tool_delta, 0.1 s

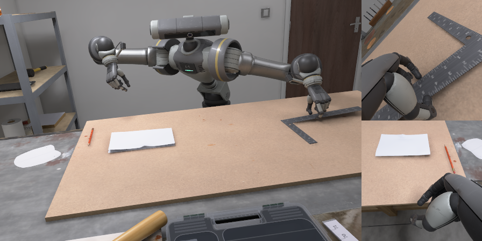R -253 317 1225, 56 82 11, -27 31 -91, 9, tips 12 24 104, 13 55 105, 5 36 62, -8 34 55, -18 33 50. L 461 425 1021, 0 100 1, -14 -1 99, 20, tips 15 -17 92, 15 -62 92, 5 -37 54, -8 -34 48, -18 -34 44. Camera 444, -3 37 93, 100 7 0

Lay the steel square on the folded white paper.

R500500500500500500501t500500500i500500500m500500500r500500500l500500499 L506500485500500500485t502473487i504527483m500500499r500500500l500500500
